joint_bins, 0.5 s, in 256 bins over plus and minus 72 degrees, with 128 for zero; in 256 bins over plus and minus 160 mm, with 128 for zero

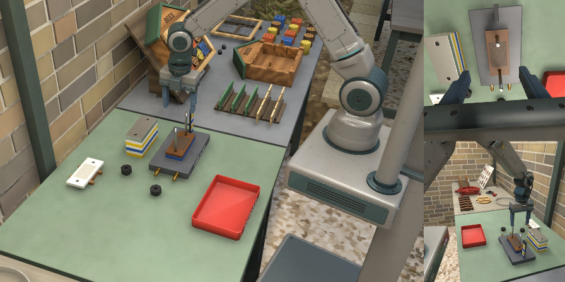R joints -4 34 22 101 -16 48 -70, 545 180 184, 1 0 -100, -97 -24 -1, 75. Torso joints 570. Base. Camera -134 1168 944, 40 -70 -60, -85 -52 5

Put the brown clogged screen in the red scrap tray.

127 129 127 131 127 123 129 174 128 128 128 128
